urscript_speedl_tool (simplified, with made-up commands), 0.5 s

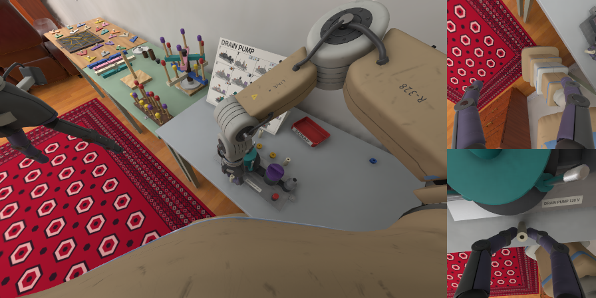R 21 532 211, 0 100 0, 64 0 -77, 11, tips 0 -13 146, 0 15 147. L -305 258 157, 0 100 0, 99 0 15, 126, tips 0 75 146, 0 -74 147. Base. Camera 568, -2 84 54, 100 2 0

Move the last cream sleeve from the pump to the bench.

right: speedl(in_tool([0.004, -0.002, -0.074, 0.00, 0.00, 0.05]), a=5)
right: rq_move(179)
right: set_thumb([0.000, -0.028, 0.003])
right: set_index([0.000, 0.025, 0.001])
left: speedl(in_tool([0.000, 0.000, 0.000, 0.00, 0.00, 0.00]), a=5)
left: rq_move(0)
left: set_thumb([0.000, 0.000, 0.000])
left: set_index([0.000, 0.000, 0.000])
set_base([0.000, 0.000, 0.000])
